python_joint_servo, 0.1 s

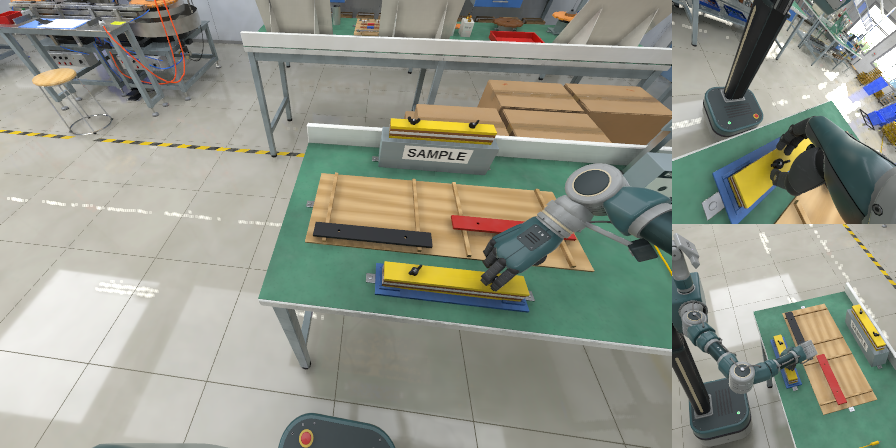R joints 76 66 -87 89 121 -88 -105, 443 -286 66, 1 1 -100, -57 82 0, 29, tips 15 25 125, 24 69 126, 6 68 125, -10 40 66, -22 39 60. Torso joints 663. Base. Camera 129 8 573, 62 10 -78, 16 -99 0
arm.servo_j([1.331, 1.150, -1.525, 1.549, 2.106, -1.538, -1.838])
arm.gripper.move(0.029)
arm.move_thumb(0.015, 0.025, 0.125)
arm.move_index(0.024, 0.069, 0.126)
arm.move_middle(0.006, 0.068, 0.125)
arm.move_ring(-0.010, 0.040, 0.066)
arm.move_little(-0.022, 0.039, 0.060)
torso.move(0.663)
base.move(0.000, 0.000, 0.000)

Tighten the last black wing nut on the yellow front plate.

arm.servo_j([1.317, 1.144, -1.527, 1.539, 2.102, -1.528, -1.851])
arm.gripper.move(0.028)
arm.move_thumb(0.015, 0.025, 0.124)
arm.move_index(0.024, 0.068, 0.125)
arm.move_little(-0.021, 0.039, 0.060)
